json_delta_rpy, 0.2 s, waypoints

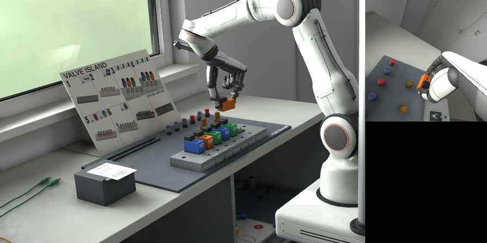R 607 -225 105, 2 -1 -100, -23 -97 0, 30, tips 21 31 176, 21 102 178, 9 64 89, -15 60 79, -31 59 73. Base. Camera -564 1422 656, 61 -74 -29, -78 -62 -8

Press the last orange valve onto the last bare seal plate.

{"arm": {"position": {"x": -23.9, "y": 22.4, "z": -1.9}, "rotation": {"roll": 0.2, "pitch": 1.4, "yaw": -18.3}, "grip": 0.11, "thumb": {"thumb_x": 3.1, "thumb_y": 38.2, "thumb_z": -11.2}, "index": {"index_x": 5.5, "index_y": -37.4, "index_z": -11.9}, "middle": {"middle_x": 0.0, "middle_y": -0.6, "middle_z": 0.3}, "ring": {"ring_x": -0.4, "ring_y": 0.5, "ring_z": -0.5}, "little": {"little_x": 0.8, "little_y": -0.3, "little_z": 0.5}}, "base": {"forward": 0.0, "left": -0.1, "turn_left": 0.0}}
